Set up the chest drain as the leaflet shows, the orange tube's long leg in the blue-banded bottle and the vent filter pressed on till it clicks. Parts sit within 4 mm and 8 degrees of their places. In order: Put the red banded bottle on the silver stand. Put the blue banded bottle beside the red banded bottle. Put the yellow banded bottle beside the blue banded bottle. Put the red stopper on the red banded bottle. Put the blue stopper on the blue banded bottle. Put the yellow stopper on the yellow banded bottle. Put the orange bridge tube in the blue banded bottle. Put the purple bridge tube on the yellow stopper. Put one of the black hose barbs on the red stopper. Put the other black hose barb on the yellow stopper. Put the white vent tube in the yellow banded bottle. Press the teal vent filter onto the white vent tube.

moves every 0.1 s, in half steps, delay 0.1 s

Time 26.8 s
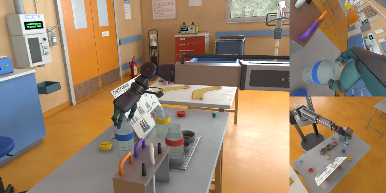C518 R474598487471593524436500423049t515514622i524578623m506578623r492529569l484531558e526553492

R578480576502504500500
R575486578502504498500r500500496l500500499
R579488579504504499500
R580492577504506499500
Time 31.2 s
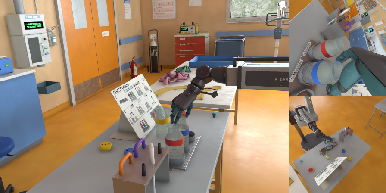C518 R534612515476594525429501430076t515502622i524593622m507593623r491531576l482531568e585563512

R497458508l500501502
R492464513500502500500l500501502
R479468533500506500500
R467472556500508500500
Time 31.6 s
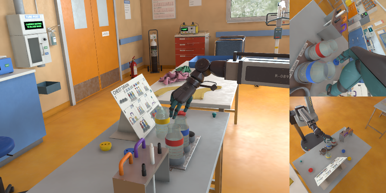C518 R533604517476594525428501431076t515502622i524593622m507593623r491532578l482532570e584557513

R460480575498508502500
R459488587500508502500
R462498593500508500500
R463506596500508500500
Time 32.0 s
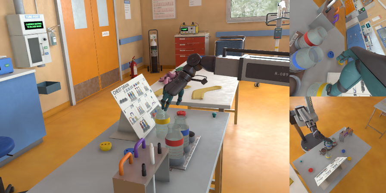C518 R525600533478594526424500435076t515502622i524593622m507593623r491532578l482532570e576553525

R464514590502508500500
R468518582502508500500
R472520565
R482516542500504502500
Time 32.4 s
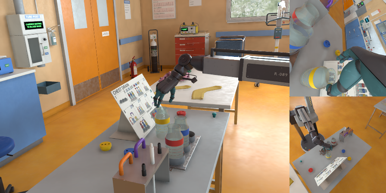C518 R517603551480594527421500439076t515502622i524593622m507593623r491532578l482532570e568555540

R491510521
hold
hold
hold
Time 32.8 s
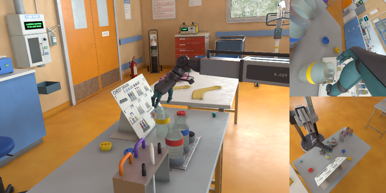C518 R516605554479594527420500440076t515502622i524593622m507593623r491532578l482532570e566557545

hold
hold
R500518500t500503500i500498501m500498500
R500536500t500505500i500495501r500499499l501500500
R498542500t500501500i500498500m500499500
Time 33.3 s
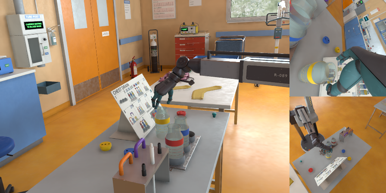C518 R516608554479594527420500440074t515503622i524592622m507592623r491532578l482532570e566559545

R500540500t500501500m500499500l500500501
R500524502
Ri500501500
hold
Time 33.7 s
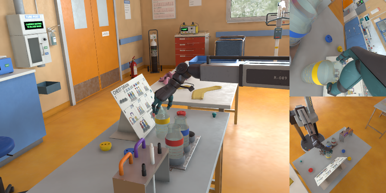C518 R515614554479594527420500440070t515505622i524590622m507591623r491531578l482532570e566565545

Rt500499500
Rt500501500i500494501m500498500
Rt500504500i500491501m500495500
Rm500495500
Rt500504500m500495500
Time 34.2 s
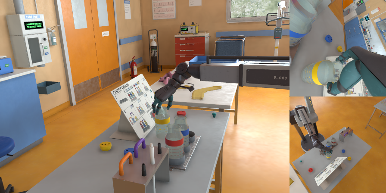C518 R516614554479594527420500440063t515507622i524584623m507588623r491531578l481532571e566565545

Ri500498500m500495500
Rt499502500m500495500
Rt499503500m500495500
Rt500504500i500499500m500495500
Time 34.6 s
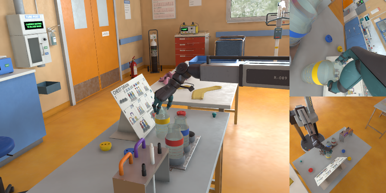C518 R516614554479594527420500440056t515511622i524581623m506581623r491531578l481532571e566565545

Rt500504500m500495500
Rt500499500m500499500
Ri500499500
hold
Ri500499500
hold
Ri500499500
Ri500503500
Rt500510499i500499500m500495499r500500499l501500499
Rt501519497i499494500m500490498r500499496l502500497
R500496502t502525495i499489500m499486497l502499496
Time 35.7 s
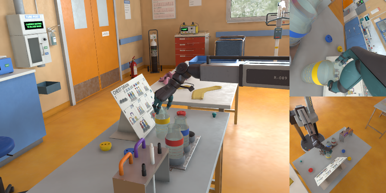C518 R516614554479594527420500440053t515512622i524582623m506579623r492531578l482532570e566565545

R502476500502500500500i499490499m499485496r500499496l502499496
R508452499t501523495i499489499r500499496l502499496
R525428494502500502500i499490499m500485496r500499496l501499496
R545416484r500499496l501499496
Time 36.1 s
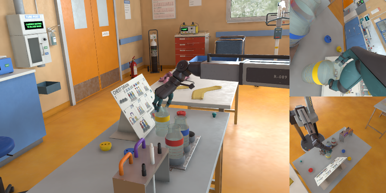C518 R516609554479594528420500440049t516514622i523580623m506578623r492530574l483531565e566561544

R569434470r500499496l501500496
R587466458r500499496
R590502451498500498500r500499496l500500498
R583524448r500499496l500500498
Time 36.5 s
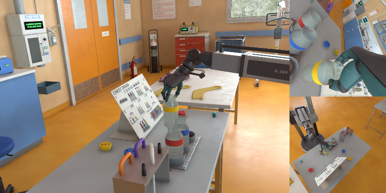C518 R529596548478593529420499440049t516514622i523579623m506578623r492528569l484530560e580550538

R561532457
R541528470498500498500
R520516485t500523494r500501498l500501499
hold
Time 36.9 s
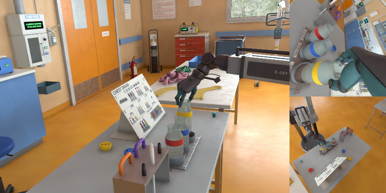C518 R543601539479593528420500440049t516514622i523579623m506578623r492528566l483530558e593555528

R500500502498500500500
Rr500501498
hold
R500502502
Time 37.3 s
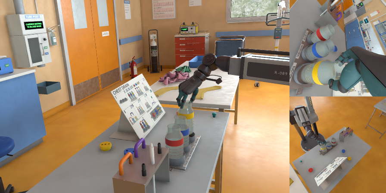C518 R544602538479594527420499440049t515515622i523580623m506578623r492529565l483531556e594555528

R500506502500500498500
R500512502
R500516502
R500520500
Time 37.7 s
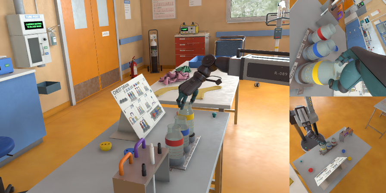C518 R544604538480594528420500440049t515515622i523580623m506578623r492529564l483531556e593556528

R500526502
R500530502
R500530502
R502526500
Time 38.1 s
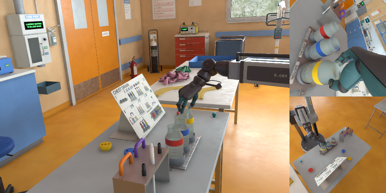C518 R544610538480594528420500440049t515515622i523580623m506578623r492529564l483531556e593560528

R502516502
R500506502
hold
hold
Rt499517497i500493500m500489498
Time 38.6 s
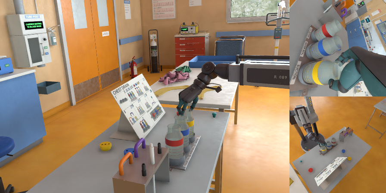C518 R544613538480594528420500440049t515515622i523580623m506578623r492529564l483531556e594563528

Rt500506499i500498500m500496499
Rt500499500i500501500m500501500r500500501
Rr500500501
Rt500499500r500500499
Rt500499500i500501500m500501500r500500499
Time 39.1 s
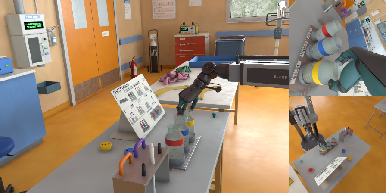C518 R544612538480594528420500440053t515512622i524581623m506580623r492529565l483531557e594563528

Rt500497500i500503500m500503500
Rt500493500i500507500m500508500r500500503l500500503
Rt500491500i500510499m500510500r499501506l500500505
Rt500492500i500510499m500510500l500501510
Ri500505499l500500506
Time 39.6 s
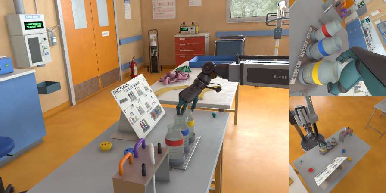C518 R544612538480594528420500440070t515504622i524590623m506589623r492529569l483531560e594563528

Rr500501503l500500506
R500498502r500501503l500500505
R500478502r500501503
R499458504r499501503
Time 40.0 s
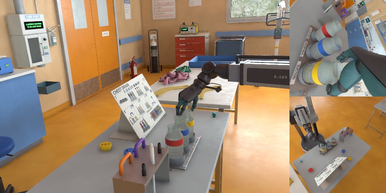C518 R544612538480594528420500440077t515501622i524593622m506594623r492531575l482531567e594563528

R496452516498502500500l500501502
R489460535r500500502
R482470568498504502500l500501502
R480482594498506502500
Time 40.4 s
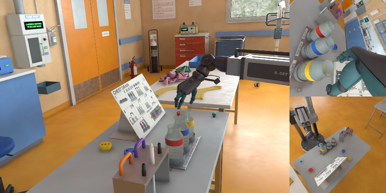C518 R543603543480594527419500441077t515501622i524593622m506594623r491532578l482531569e592556531

R486504609500506502500
R498524611500506500500
R508540608500506500500
R514548607502504500500
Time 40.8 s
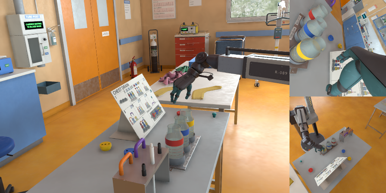C518 R541604565481594527417499445077t515501622i524593622m506594623r492531578l482532570e589556549

R517554604502504498500
R515556601502504498500
R515556599502504500500
R515558599502506500500
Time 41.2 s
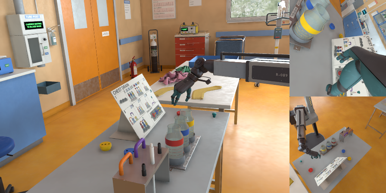C518 R544616587482594528415499447077t515501622i524593622m506594623r492531578l482532570e590565569

R515558599
R515560599500504498500
R514560595500504498500
R513558589502504498500
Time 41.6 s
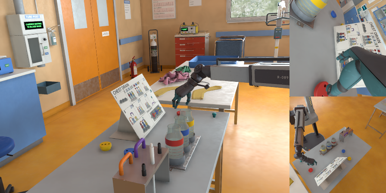C518 R547629608483594528414499449077t515501622i524593622m506594623r492531578l482532570e591576588

R510550570502504500500
R507538546
R505518523
hold
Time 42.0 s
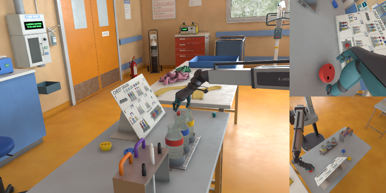C518 R549638621483594529413499451077t515501622i524593622m506594623r492531578l482532570e592585601

R500500500
hold
hold
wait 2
R498500498
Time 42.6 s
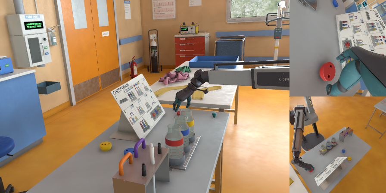C518 R549638621483594529413500451077t515501622i524593622m506594623r492531578l482532570e592586602

hold
hold
hold
R498516500t500503500i500498501m500497500
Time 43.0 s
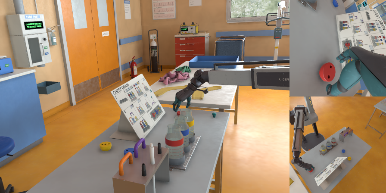C518 R549638621483594529413500451077t515501622i524593622m506594623r492531578l482532570e592586601

R498532500t500505500i500495501m500498500r500500499
R498538500t500501500i500498501m500500499
R498532502t500502500m500498500
R500518500t500499500m500499500
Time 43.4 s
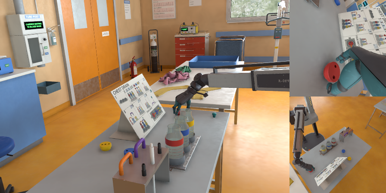C518 R549644621483594529413500451072t515504622i524590623m506592623r492532578l482532570e592590602

R500506500
Rt500499500
hold
Rt500502500i500499500m500498500
Rt500505500i500495501m500495500
Ri500494501
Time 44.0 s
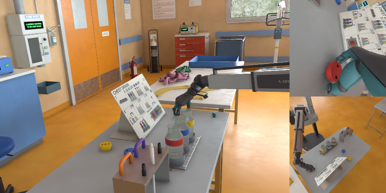C518 R549646621483594529413500451070t515505622i524590623m506590623r492532578l482532570e592593602

Rt500504500i500494500m500495500
Ri500498500m500495500
Rt500502500i500499500m500495500
Rt500502500i500497500m500495500
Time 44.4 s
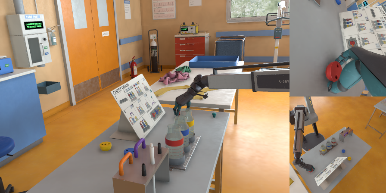C518 R549646621483594529413500451059t515509622i524584623m506583623r492532578l482532570e592593602

Rt500503500i500498500m500495500
Rt500504500m500495500
Rt500500499i500499500m501500500
hold
hold
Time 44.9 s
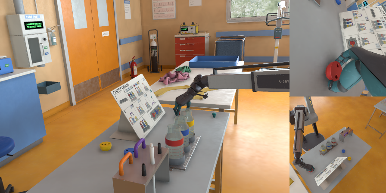C518 R549646621483594529413500451055t515511622i524582623m506580623r492532578l482532570e592593602

Rt500499501i500498500
Rt500499501m499499500
Rt500499500
hold
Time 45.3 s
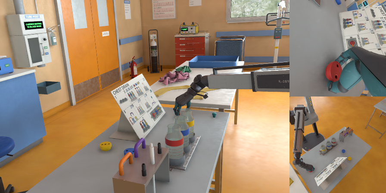C518 R549646621483594529413500451055t515509623i524580623m506580623r492532578l482532570e592593602

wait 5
Rt500504500i500502500m500497499
Rt500511499i499498500m500494499r500499497l501500498
Rt501518498i499494500m500490498r500499496l502499496
R500498500t501517498i499493500m500489498r500499496
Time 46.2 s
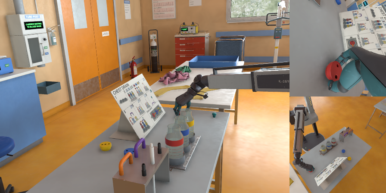C518 R549646621483594529413500451052t515512622i523580623m506579623r492531577l482532569e592593602

R497484493t501517497i500491499m500487497r500499496l502500496
R492466485r500499496l502500496
R482454459500496500500r500499496l501499496
R474448433500494500500t500518497r500499496l501499496
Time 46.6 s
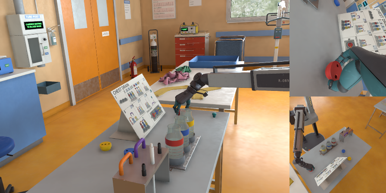C518 R548641618483594529413500451051t516513622i524579623m506578623r492530572l484531563e591589600

R466446414500492500500r500499496l500500496
R463450410500492500500r500499496
R461452407500492500500r500499496l500500498
R461452407498492500500r500500496l500501498
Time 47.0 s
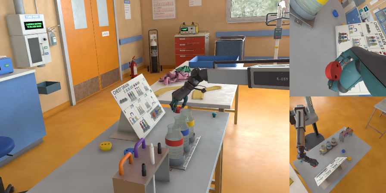C518 R541630600482594529416500446051t516513622i524579623m506578623r492529568l483530559e586580586

R463452408498492500500
R463450410498492500500
R461450407500494500500r500500497
R461450407500494500500
